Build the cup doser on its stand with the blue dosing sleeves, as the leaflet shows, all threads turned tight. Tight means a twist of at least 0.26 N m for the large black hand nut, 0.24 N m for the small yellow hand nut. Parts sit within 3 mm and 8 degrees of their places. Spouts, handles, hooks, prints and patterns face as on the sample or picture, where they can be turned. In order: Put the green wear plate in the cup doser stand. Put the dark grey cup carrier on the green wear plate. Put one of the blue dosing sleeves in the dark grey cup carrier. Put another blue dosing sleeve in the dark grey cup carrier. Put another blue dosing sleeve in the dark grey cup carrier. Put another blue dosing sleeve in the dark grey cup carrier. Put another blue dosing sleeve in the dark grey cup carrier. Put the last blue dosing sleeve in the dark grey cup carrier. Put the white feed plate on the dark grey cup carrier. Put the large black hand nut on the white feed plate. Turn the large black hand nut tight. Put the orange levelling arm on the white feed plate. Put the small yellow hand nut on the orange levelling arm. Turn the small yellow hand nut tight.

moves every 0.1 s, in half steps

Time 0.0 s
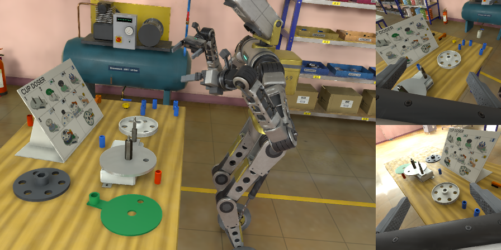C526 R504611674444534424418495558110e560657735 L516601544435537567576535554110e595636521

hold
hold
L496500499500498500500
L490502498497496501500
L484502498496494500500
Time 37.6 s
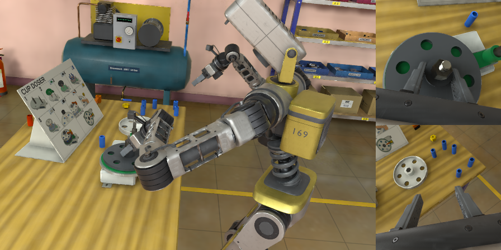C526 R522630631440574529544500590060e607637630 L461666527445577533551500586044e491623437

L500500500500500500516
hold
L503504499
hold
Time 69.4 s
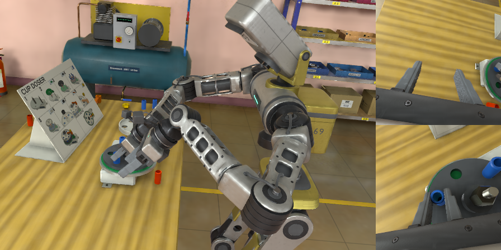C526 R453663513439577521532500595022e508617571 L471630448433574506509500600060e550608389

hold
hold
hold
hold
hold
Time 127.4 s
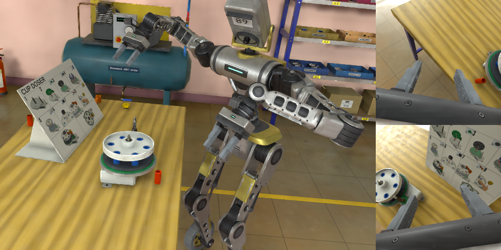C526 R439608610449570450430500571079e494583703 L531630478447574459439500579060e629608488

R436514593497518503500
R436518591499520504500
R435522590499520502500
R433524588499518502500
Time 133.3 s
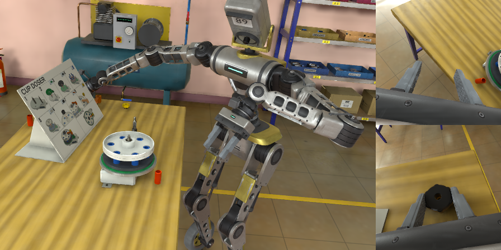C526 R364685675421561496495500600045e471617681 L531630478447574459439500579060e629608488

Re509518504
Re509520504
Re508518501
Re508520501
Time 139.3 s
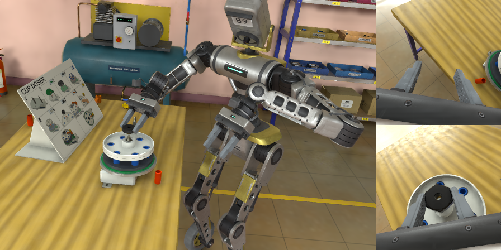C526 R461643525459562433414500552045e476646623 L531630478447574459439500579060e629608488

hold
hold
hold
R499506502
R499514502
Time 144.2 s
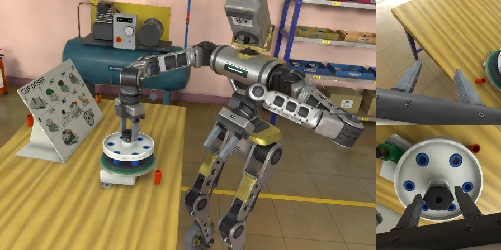C526 R462650527500600500574500433058e470606598 L531630478447574459439500579060e629608488

R500500500502448501500
R500500500502474501496
R500500500500488500500
R500500500500520500496
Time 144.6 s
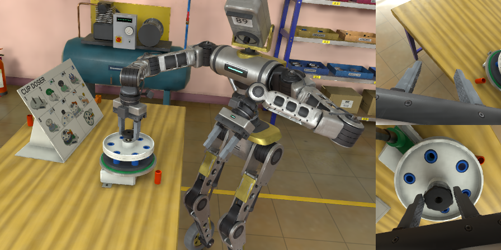C526 R462650527500600500585500447050e470606598 L531630478447574459439500579060e629608488

R500500500500566500500
R500500500500598500496
R500500500500610500500
R500500500500612500496e504512495
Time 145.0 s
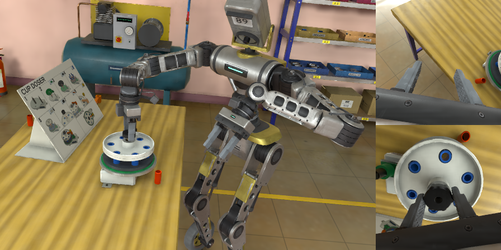C526 R462650527500600500530501405048e470606597 L531630478447574459439500579060e629608488

R500500500500612500500
R500500500500612500500
R500500500500612500500
R500500500500612500500
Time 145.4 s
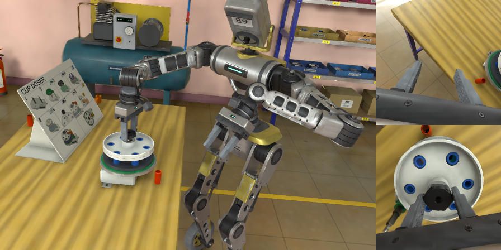C526 R462650527500600500451501413048e471608597 L531630478447574459439500579060e629608488

R500500500500610500500
R500500500500610500500e504514500
R500500500500612500500
R500500500500612500500
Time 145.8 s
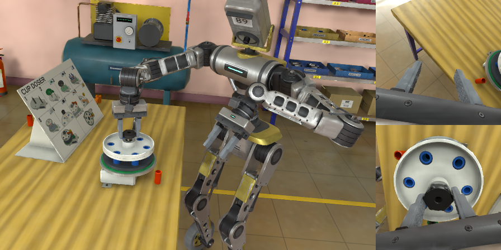C526 R462650527501600500403501475048e472611596 L531630478447574459439500579060e629608488

R500500500500612500500
R500500500500612500500
R500500500500612500500
R500500500500610500500e500502500
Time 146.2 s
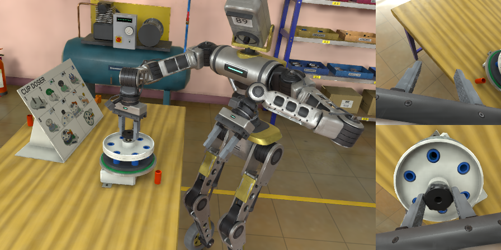C526 R462650527500600500416501554048e472612596 L531630478447574459439500579060e629608488

R500500500500610500500
R500500500500612500500
R500502500500612500500e497496501
R500502500500612500500
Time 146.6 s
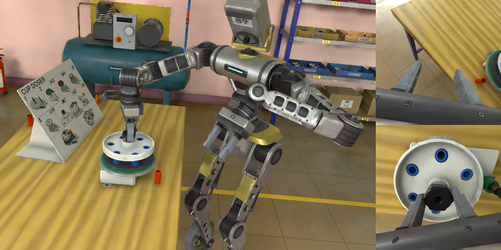C526 R462650527500600499481501598048e472612596 L531630478447574459439500579060e629608488

R500502500500612500500
R500502500500612500500
R500502500500612500500e498496499
R500502500500610500500
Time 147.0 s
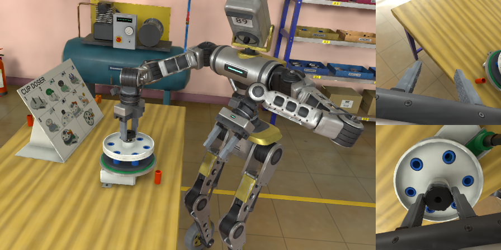C526 R462650527500600500558501581048e472612596 L531630478447574459439500579060e629608488

R500502500500610500500
R500502500500612500500
R500502500500612500500
R500502500500588500500
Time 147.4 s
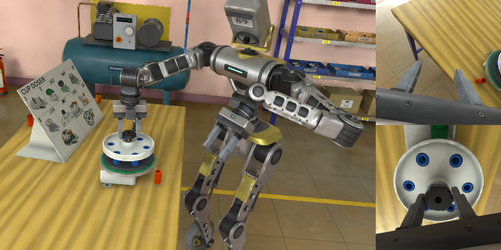C526 R462650527499600500599501515048e473614596 L531630478447574459439500579060e629608488

R500502500500544500500
hold
hold
R500502500500500500511
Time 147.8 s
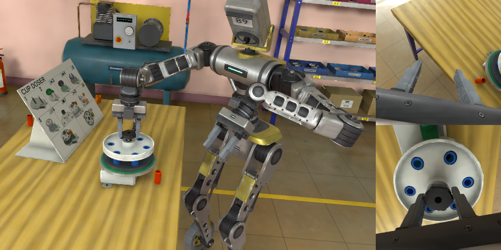C526 R462650527499600500600501505048e473614595 L531630478447574459439500579060e629608488

hold
hold
hold
R500498500500492500500
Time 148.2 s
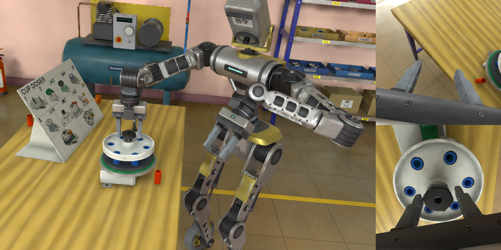C526 R462650527500600500600500505059e473614596 L531630478447574459439500579060e629608488

R500498500500454500500
R498500499500414500500
R498500499500392500500
R499500502500388500500
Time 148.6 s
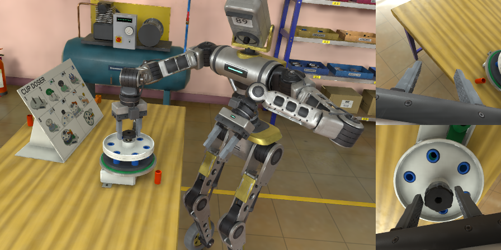C526 R462650527500600500578500562059e472612596 L531630478447574459439500579060e629608488

R500500500500388500500
R500498500500388500500
R500498500500388500500
R500500500500388500500
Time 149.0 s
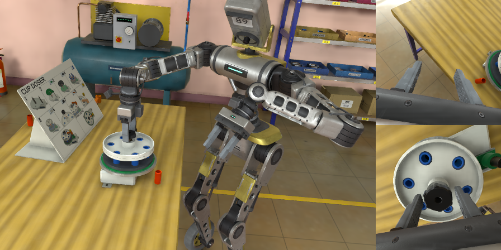C526 R462650527500600500508500600059e471610597 L531630478447574459439500579060e629608488

R500500500500388500500e499498502
R500500500500388500500
R500500500500388500500
R500500500500388500500
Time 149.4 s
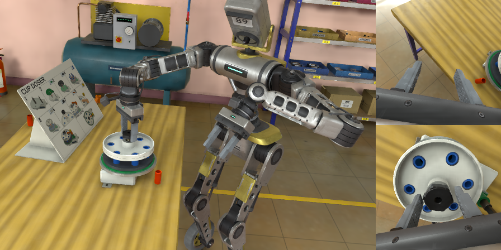C526 R462650527500600500432500574059e471609597 L531630478447574459439500579060e629608488

R500500500500388500500
R500500500500388500500
R500498500500388500500
R500500500500388500500
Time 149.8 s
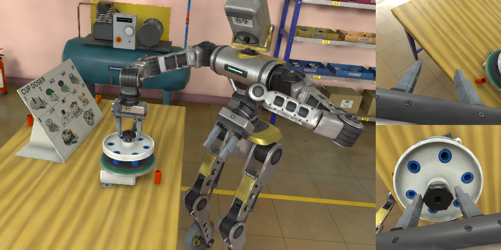C526 R462650527500600500400500501059e470607597 L531630478447574459439500579060e629608488

R500500500500388500500
R500500500500388500500
R500498500500386500500
R500500500500386500500
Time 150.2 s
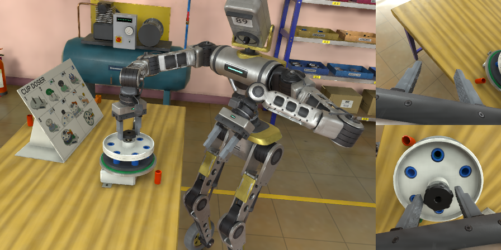C526 R462650527500600500432500427059e470605598 L531630478447574459439500579060e629608488

R500500500500388500500
R500500500500388500500
R500500500500388500500
R500500500500388500500
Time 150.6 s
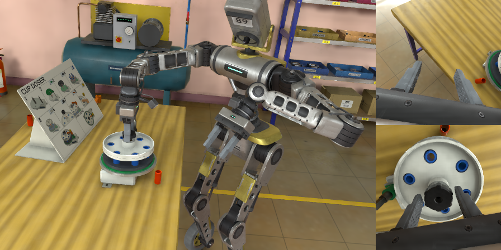C526 R462650527500600500507500400059e470604598 L531630478447574459439500579060e629608488

R500500500500388500500e501504498
R500500500500394500500
R500500500500424500500
R500500500500458500496
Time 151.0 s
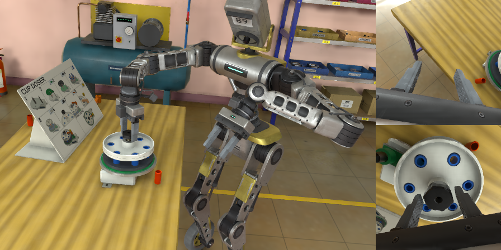C526 R462650527500600500566500425059e469604598 L531630478447574459439500579060e629608488

R500500500500482500500
R500500500500500500496
R500500500500542500500
R500500500500586500496
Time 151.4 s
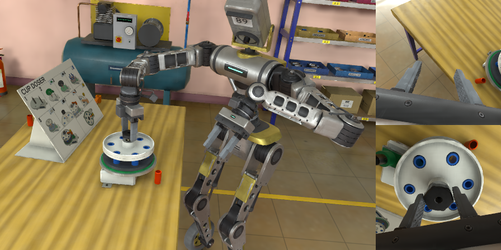C526 R462650527500600500553500415048e469604598 L531630478447574459439500579060e629608488

R500500500500608500500
R500500500500614500496
R500500500500614500500
R500500500500612500500
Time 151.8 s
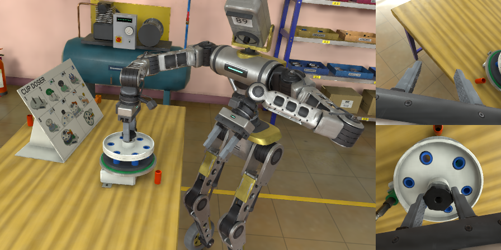C526 R462650527500600500484500401047e470605598 L531630478447574459439500579060e629608488

R500500500500612500500
R500500500500614500500
R500500500500614500500
R500500500500612500500
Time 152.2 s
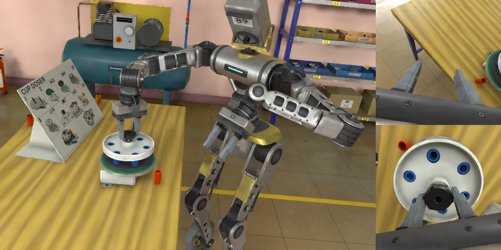C526 R462650527500600500411500454047e470605598 L531630478447574459439500579060e629608488

R500500500500612500500
R500500500500614500500
R500500500500614500500e503512497
R500500500500612500500
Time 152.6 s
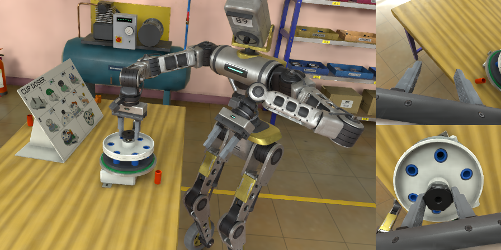C526 R462650527500600500406500534047e470607597 L531630478447574459439500579060e629608488

R500500500500612500500
R500500500500614500500
R500500500500614500500
R500500500500612500500
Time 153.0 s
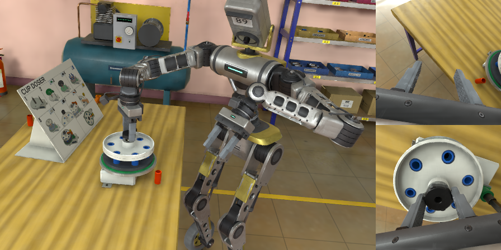C526 R462650527500600500461500592047e471609597 L531630478447574459439500579060e629608488

R500500500500612500500
R500500500500612500500
R500500500500614500500e505516498
R500500500500614500500
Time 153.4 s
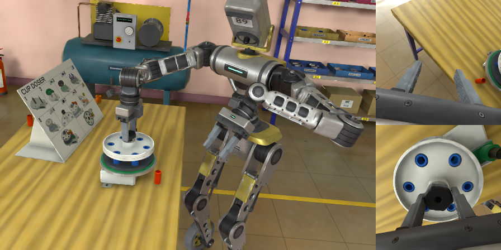C526 R462650527500600500541500591047e472611597 L531630478447574459439500579060e629608488

R500500500500612500500
R500500500499612502500
R500500500500614500500
R500500500500606500500
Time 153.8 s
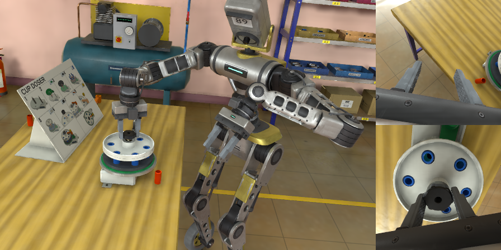C526 R462650527500600500595500532047e472613596 L531630478447574459439500579060e629608488

R500500500500566500500
R500500500500526500500
hold
hold
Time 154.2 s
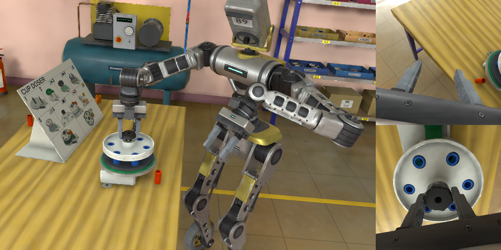C526 R462650527500600500599500513047e473614596 L531630478447574459439500579060e629608488

R500500500500500500512
hold
hold
hold
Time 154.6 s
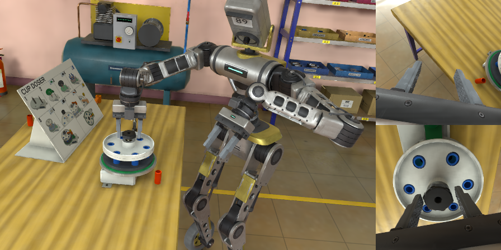C526 R462650527500600500599500512059e473614596 L531630478447574459439500579060e629608488

R500500500500492500500
R500500500500454500500
R498500499500414500500
R499500502500394500500
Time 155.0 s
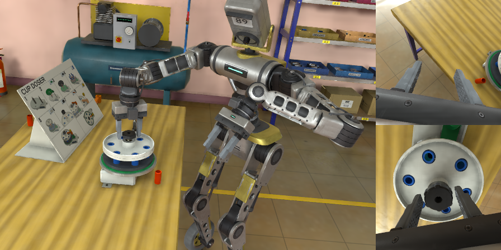C526 R462650527500600500586500552059e472613596 L531630478447574459439500579060e629608488

R500500500500390500500
R500500500500388500500
R500500500500388500500
R500500500500390500500
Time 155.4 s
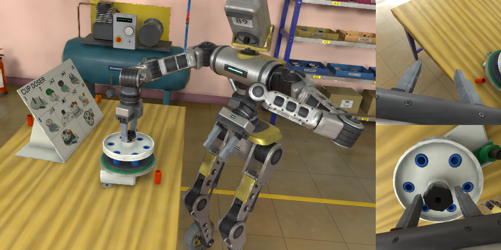C526 R462650527500600500521500598059e471610597 L531630478447574459439500579060e629608488

R500500500500390500500
R500500500500390500500e499498502
R500500500500388500500
R500500500500388500500
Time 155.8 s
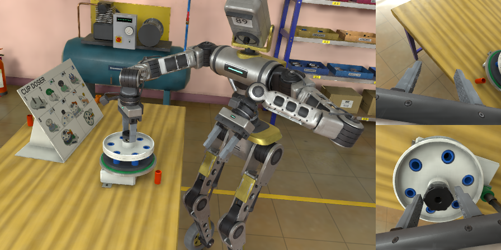C526 R462650527500600500443500582059e471609597 L531630478447574459439500579060e629608488

R500500500500390500500
R500500500500390500500
R500500500498388499500
R500500500500388500500
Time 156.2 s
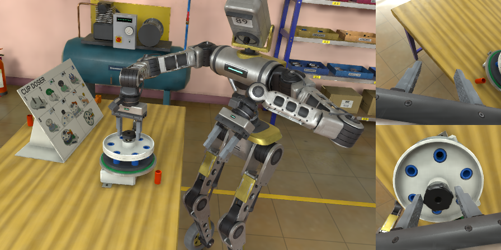C526 R462650527500600500401500516059e470607598 L531630478447574459439500579060e629608488

R500500500500390500500
R500500500500390500500
R500500500500390500500
R500498500500388500500
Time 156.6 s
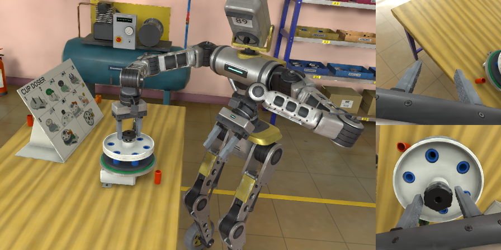C526 R462650527500600500415500448059e470606598 L531630478447574459439500579060e629608488

R500498500500388500500
R500500500500390500500
R500502500500390500500
R500500500500390500500
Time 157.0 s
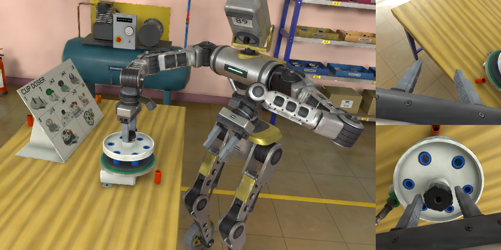C526 R462650527500600500479500402059e470604598 L531630478447574459439500579060e629608488

R500500500500388500500
R500500500500388500500
R500500500500396500500
R500498500500426500500
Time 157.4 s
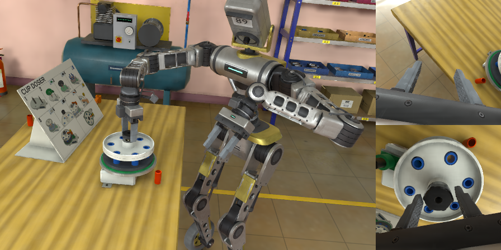C526 R462650527500600500561500421059e469603598 L531630478447574459439500579060e629608488

R500500500502458501496
R498500499502482501500
R500502500500498500496e501506498
R500500500500540500500e502512501
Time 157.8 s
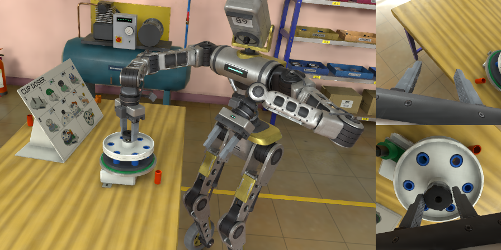C526 R462650527500600500568500427051e470603598 L531630478447574459439500579060e629608488

R499502502500580500496
R500500500500600500500
R500500500500604500496
R500500500500606500500
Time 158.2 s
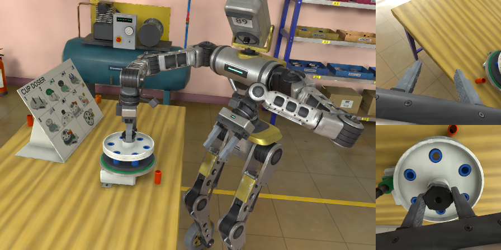C526 R462650527500600500503500400047e470605598 L531630478447574459439500579060e629608488

R500500500500606500500
R500500500500606500500
R500500500500606500500
R500500500500604500500
